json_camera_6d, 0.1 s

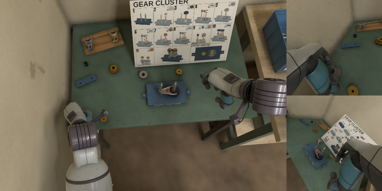R 243 -6 835, 1 33 94, -53 -80 29, 20, tips 25 30 134, 26 86 135, 9 54 93. L -236 82 994, 14 17 98, 78 58 -21, 9, tips 25 -37 133, 27 -77 136, 9 -56 79. Camera 1849, -1 -33 -95
{"right": {"position": [0.243, -0.006, 0.835], "rotation": [-0.851, 0.500, -0.163, -0.525, -0.801, 0.288], "gripper": 0.020, "thumb": [0.025, 0.030, 0.134], "index": [0.026, 0.086, 0.135], "middle": [0.009, 0.054, 0.093]}, "left": {"position": [-0.236, 0.082, 0.994], "rotation": [0.603, -0.796, 0.049, 0.785, 0.582, -0.215], "gripper": 0.009, "thumb": [0.025, -0.037, 0.133], "index": [0.027, -0.077, 0.136], "middle": [0.009, -0.056, 0.079]}}

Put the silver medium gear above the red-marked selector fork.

{"right": {"position": [0.243, -0.006, 0.836], "rotation": [-0.851, 0.500, -0.163, -0.526, -0.801, 0.287], "gripper": 0.021, "thumb": [0.025, 0.030, 0.134], "index": [0.026, 0.086, 0.135], "middle": [0.009, 0.054, 0.093]}, "left": {"position": [-0.229, 0.076, 0.984], "rotation": [0.623, -0.781, 0.044, 0.768, 0.601, -0.221], "gripper": 0.000, "thumb": [0.026, -0.051, 0.127], "index": [0.029, -0.063, 0.128], "middle": [0.009, -0.056, 0.078]}}
